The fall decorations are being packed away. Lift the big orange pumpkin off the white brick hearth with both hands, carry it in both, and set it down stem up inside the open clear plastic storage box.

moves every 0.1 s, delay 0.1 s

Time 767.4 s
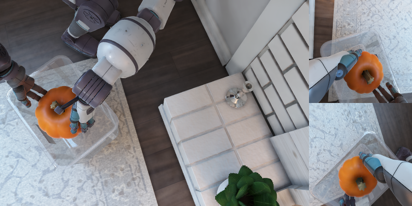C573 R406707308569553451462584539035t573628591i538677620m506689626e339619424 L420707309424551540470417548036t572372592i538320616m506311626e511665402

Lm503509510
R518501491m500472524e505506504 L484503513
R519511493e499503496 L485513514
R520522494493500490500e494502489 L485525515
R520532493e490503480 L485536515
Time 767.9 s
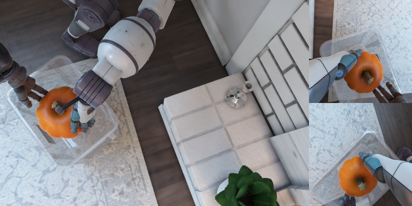C573 R406710309569553451462584539036t573628591i537677619m506690625e337618422 L420709310424551540470417548036t572372592i538320616m506311626e511665403

R518536493e488503473 L484540515
R518537492e487504468 L484541514
R518533490i498481518m501471524e491508471 L483537513
R518528489e499515479 L483532512
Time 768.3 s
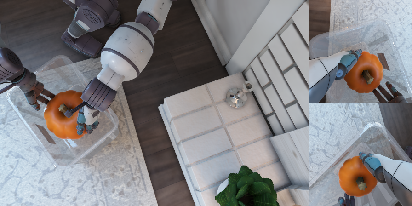C573 R407726310570553451463585538036t573628591i537678619m506690625e332617412 L421725311424550541471417548036t572372592i538320616m506310626e508668405

R518520489m501470525e504516489 L483524511e473510503
R518514489e505514494 L483518512m504509510e471510505
R518508489i498481517e504512495 L483512512e476507503
R519504489m502471524e503509495 L483508512i496534528
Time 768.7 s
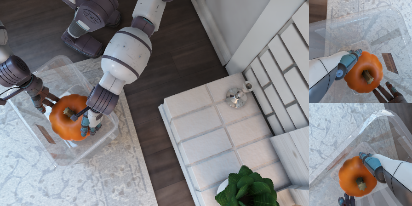C573 R407737310570553451463585538036t573628591i537677619m505690626e332621407 L421737311424550541471417548036t572372592i538320616m506310626e502670407

R519503488i501482516 L483507512
R519502488i501483515
Rm504475520 Lm503508508
Ri502484514
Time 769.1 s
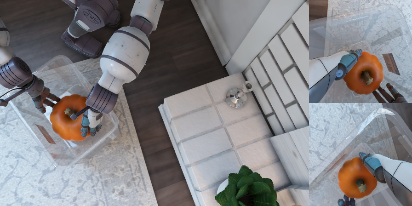C573 R406738310568555452461583541033t573628591i536674622m504687629e332623406 L421738311424552539470418549036t572372592i538320616m506311627e501671408

Ri502485513m505477519
R517502491i502486513m505478518 L487505510508506509500
R511503495492499490500 L492506506506505507500
R506504499493499492500i502487512m505479517 L497506502505504506500
R502503503494498494500 L501505498504504505500
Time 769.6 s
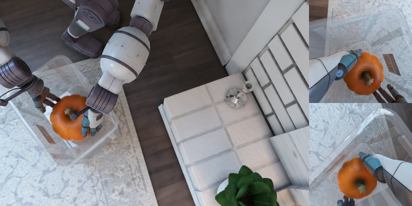C573 R406738310568556452462583541032t573628591i537673624m505685630e332623406 L421738310425553539469419550034t572372592i538322618m506312628e501671408

R499502504495498495500i501490508m504481514 L502504497504504504500i497527520m502503503
R497501503496499496500i500493506m503487510 L502503498503503503500i498527518m499495495
R498496502497500497500i499498502m503490507 L501498499503502503500i498522514m497493492
R499489501i499501499m502498502 L500490500503502503500i499517511m497493493
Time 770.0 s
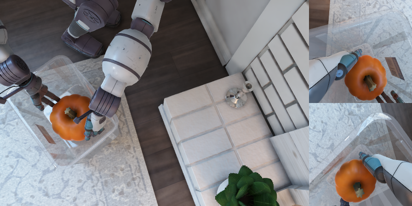C573 R403739313568556453461583541021t573628591i539663634m507674640e331620408 L424740307426554539468420551024t572372592i536337633m509317633e501670406

R500481500i499503497m501500500 L498481501i500511507
R501473499i499504496m499501499e492480503 L498473501i501506504m500499499e507496496
R502465499i499505496m498502498 L497466501i501502501e510496496
R502460499i500509491m498503498 L498460501i501500500e510496496
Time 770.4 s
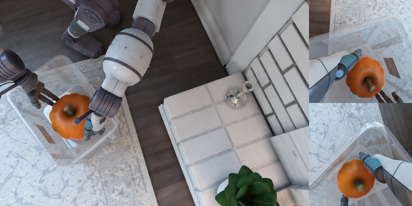C573 R403732314569554452462584539024t573628591i538666630m510678638e329615409 L425733307425553540469419550024t572372592i535344638m506311626e503669405

R501459500i500509491m498509492 L500458500i501491494e509495496
R500461500m498510490 L501460500i502484488e508494495
R500466500m499508492 L500466500i501485487e506495495
R500471500m499504495 L500471500i501490490e505496495
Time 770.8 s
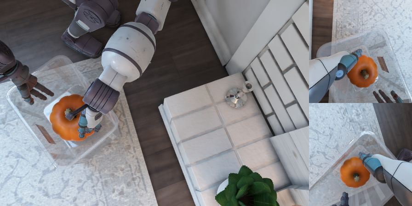C573 R403716314569553451462584539033t573628591i537677620m507685631e326604412 L425716307425552541470418550028t572372592i536337633m507311626e507667404

R501479500500499499500 L500479500i501492491e503496496
R501490500 L500490500
R500498500
R500500500
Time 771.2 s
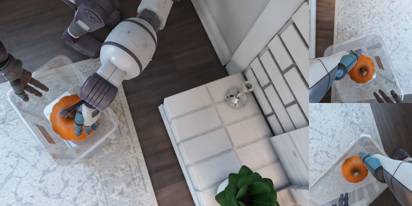C573 R403707314569553452462584539035t573628591i537677620m506689626e324597412 L425707307425552541471418549034t572372592i538325621m507311626e508666403

hold
Li500499500
hold
hold
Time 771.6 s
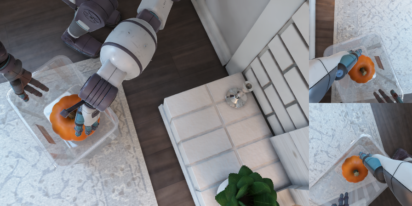C573 R403707314570553452463584539035t573628591i537677620m506689626e324597412 L425707307425551542471418549035t572372592i538322619m507311626e508666403

R500500501
hold
hold
hold
R500498500e503503505 L500498499e496501501
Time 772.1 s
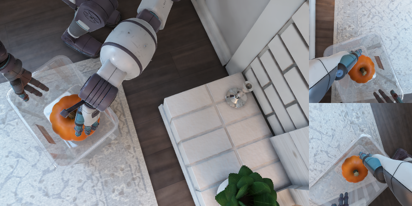C573 R403707314570553452463584539035t573628591i537677620m506689626e324597412 L425707307425551542471418549035t572372592i538322620m507311626e508666403

R500494500e507505512 L500493499e485502506
R500487500e509504517 L499486500e476498509
R501479500e509500518 L500479500e473492510
R501473499e508496517 L500473500500500499500e473488508
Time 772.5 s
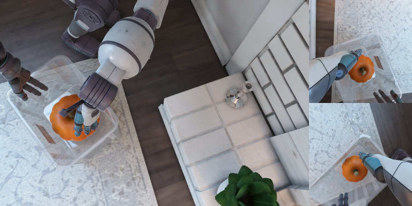C573 R403704314570553452463584539035t573628591i537677620m506689626e326598416 L425704307425551542471418549035t572372592i538322620m507311626e503666405

R501474499e506494514 L500474500e476485507
R501478499e504494511 L500477500e480482505
R500480500e504493509 L500480500e483480505
R500479500e504492509 L500479500e483480505
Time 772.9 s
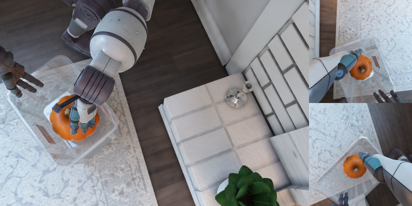C573 R404693314570553452463584539035t573628591i537677620m506689626e329596422 L425693307425552541471418549035t572372592i538322620m507311626e493660408

R500480500e504493509 L500480500e483480505
R500481500e505493508 L500481500e483480505
R500480500e506493509 L500480500e481480505
R500480500e507494510 L499480500e478480505
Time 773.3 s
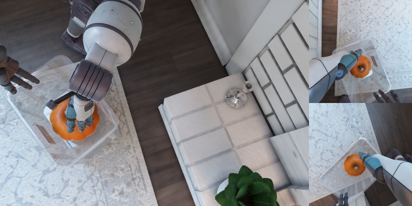C573 R404684314570553452463584539035t573628591i537677620m506689626e330593426 L425685307425552541471418549035t572372592i538322620m507311626e486651410

R500484500e509497510 L498485501e476480505
R499492500e511501509 L499493501e476485505
Re508503506 Le484494503
hold
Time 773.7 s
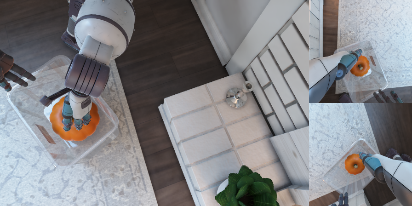C573 R403678314570553452463584539035t573628591i537677620m506689626e334592429 L425678307425551542471418549035t572372592i538322620m507311626e476643412

hold
hold
hold
hold
